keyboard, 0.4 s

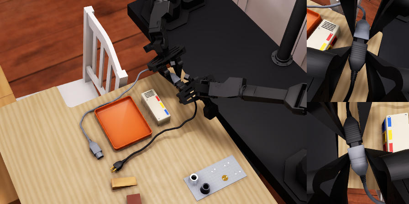R 111 1432 1073, 34 86 -38, -78 3 -63, 29. L 142 1432 1035, -43 72 55, 79 1 61, 29. Camera 2401, 2 83 56, 100 -2 0

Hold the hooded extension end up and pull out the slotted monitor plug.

R> a22 f4 w4 i1 e1 j2 x10 L> d10 s35 k1 q1 x10
